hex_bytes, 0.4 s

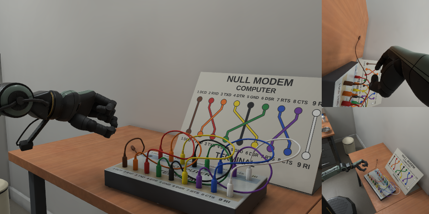R -110 189 791, 89 44 9, 0 -20 98, 7, tips 22 37 129, 24 75 131, 8 52 89, -13 48 79. Base. Camera 326, 0 17 99, 100 0 0

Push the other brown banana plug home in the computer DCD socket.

829988843979A0DA65F06800800800800800800800800800800800800800800800
